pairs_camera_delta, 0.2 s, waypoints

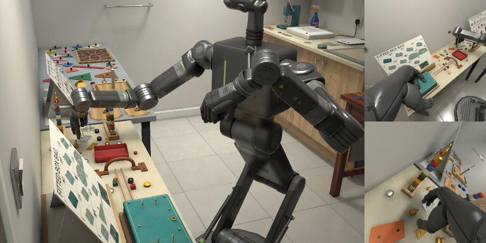R -457 53 1745, -1 91 41, -41 -37 83, 43, tips 15 18 124, 23 75 126, 6 76 125, -10 40 66, -21 39 60. L 99 -9 1134, -1 68 73, 100 -4 5, 29, tips 15 -16 124, 15 -78 125, 6 -44 74, -10 -41 66, -22 -39 59. Base. Camera 826, 1 -91 -41

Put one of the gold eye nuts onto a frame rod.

R: position x=-2 y=+12 z=+4 grip=-6 thumb thumb_x=+0 thumb_y=+4 thumb_z=+0 index index_x=+0 index_y=-4 index_z=+0 middle middle_x=+0 middle_y=-4 middle_z=+0 ring ring_x=+0 ring_y=+0 ring_z=+0 little little_x=+0 little_y=+0 little_z=+0 | L: position x=+0 y=+0 z=+0 grip=+1 thumb thumb_x=+0 thumb_y=+0 thumb_z=+0 index index_x=+0 index_y=+0 index_z=+0 middle middle_x=+0 middle_y=+0 middle_z=+0 ring ring_x=+0 ring_y=+0 ring_z=+0 little little_x=+0 little_y=+0 little_z=+0 | base forward=+0 left=+0 turn_left=+0.0
